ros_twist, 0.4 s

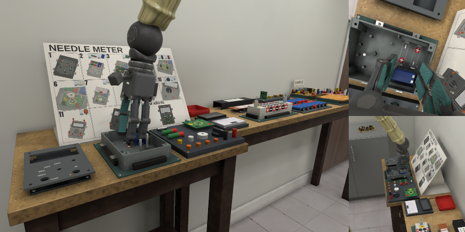R 703 -139 34, 6 17 -98, 96 -29 0, 51. Camera 268 216 219, 61 -75 -26, -77 -64 2

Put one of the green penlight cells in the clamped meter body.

twist: {linear: {x: -0.001, y: -0.002, z: 0.058}, angular: {x: 0.00, y: 0.00, z: 0.00}}
gripper: {position: 0.051}
